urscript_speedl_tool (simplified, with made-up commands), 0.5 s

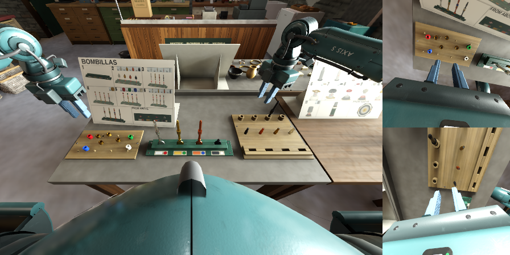R 287 306 413, 0 100 1, 35 1 -94, 28. L -377 301 315, 0 100 0, 100 0 0, 30. Base. Head 0 50. Camera 491, 0 77 64, 100 0 0

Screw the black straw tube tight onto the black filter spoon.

right: speedl(in_tool([0.203, -0.002, 0.066, -0.02, -0.01, -1.13]), a=5)
right: rq_move(189)
left: speedl(in_tool([0.000, 0.000, 0.000, 0.00, 0.00, 0.00]), a=5)
left: rq_move(186)
set_base([0.000, 0.000, 0.000])
set_head([0.00, 0.00])
